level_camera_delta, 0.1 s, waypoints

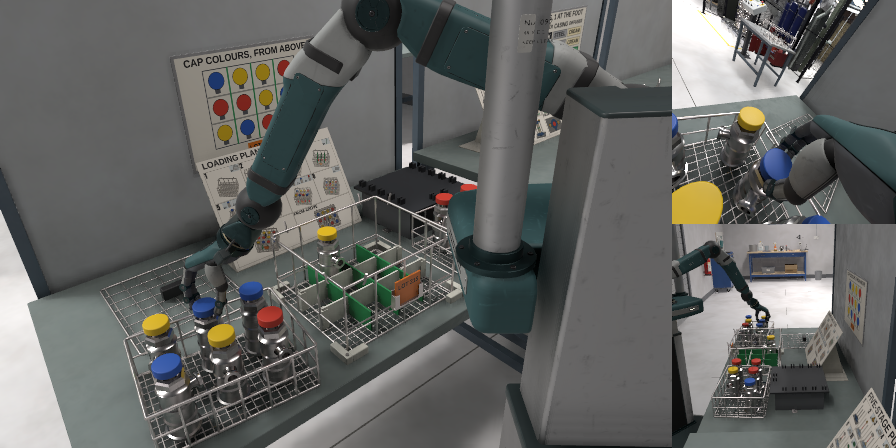R -273 543 738, -9 98 -16, -88 0 48, 38, tips 16 20 124, 24 74 126, 6 72 125. Base. Camera 1443, -3 46 89, 100 6 0

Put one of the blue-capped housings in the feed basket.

R500496500500500500485t501516497i499490498m500493498 B500500500
